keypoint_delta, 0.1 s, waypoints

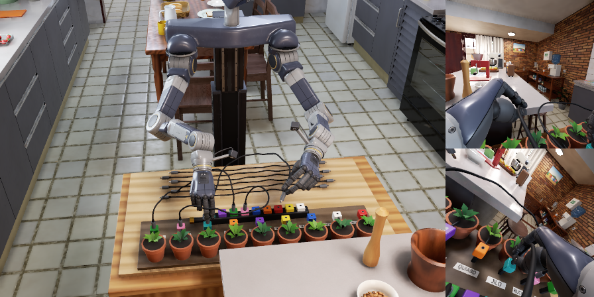R -57 987 1073, 3 97 -25, 4 -25 -97, 0, tips 18 41 123, 24 51 125, 6 55 126, -10 42 58, -21 41 53. L 180 873 1060, -68 58 -45, -17 47 87, 0, tips 15 -38 126, 23 -49 125, 6 -56 126, -10 -42 59, -21 -41 54. Base. Camera 1125, -1 56 83, 100 2 0

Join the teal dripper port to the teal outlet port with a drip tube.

R492519498500501508500502507t498504499i499497499m500493498r500500500l499501499 L499501498499500500499501500t501489497i499501499m499506497r500500500l500499499 B500500500
